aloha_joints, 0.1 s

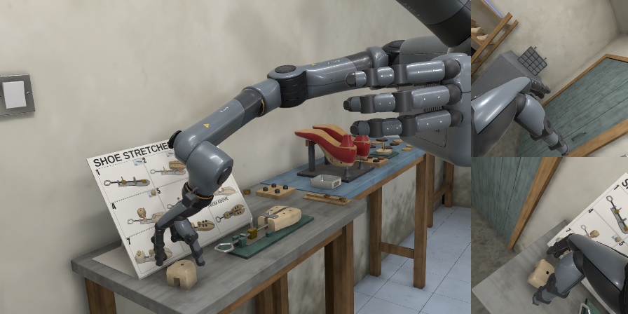R joints 84 17 -90 51 -117 69 -92, 654 30 64, -8 4 -100, 88 -47 -9, 83, tips 17 -4 124, 28 93 127, 6 98 125, -13 40 67. L joints 132 20 108 144 -45 -112 -35, 375 424 429, 88 -48 -5, -48 -88 1, 96, tips 17 13 122, 29 -106 123, 6 -107 125, -18 -107 121. Torso joints 690. Base. Camera 532 894 465, -1 -98 -22, -100 3 -6
[2.297, 0.345, 1.878, 2.509, -0.793, -1.948, -0.614, 1.00, 0.017, 0.013, 0.122, 0.029, -0.106, 0.123, 0.006, -0.107, 0.125, -0.018, -0.107, 0.121, 1.473, 0.302, -1.573, 0.892, -2.036, 1.206, -1.598, 0.86, 0.017, -0.004, 0.124, 0.028, 0.093, 0.127, 0.006, 0.098, 0.125, -0.013, 0.040, 0.067, 0.690, 0.000, 0.000, 0.000]

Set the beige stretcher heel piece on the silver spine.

[2.297, 0.346, 1.877, 2.509, -0.793, -1.949, -0.615, 1.00, 0.017, 0.013, 0.122, 0.029, -0.106, 0.124, 0.006, -0.107, 0.125, -0.018, -0.107, 0.121, 1.444, 0.270, -1.585, 0.846, -2.049, 1.175, -1.602, 0.79, 0.017, -0.001, 0.123, 0.028, 0.090, 0.124, 0.006, 0.093, 0.125, -0.013, 0.040, 0.067, 0.690, 0.000, 0.000, 0.000]
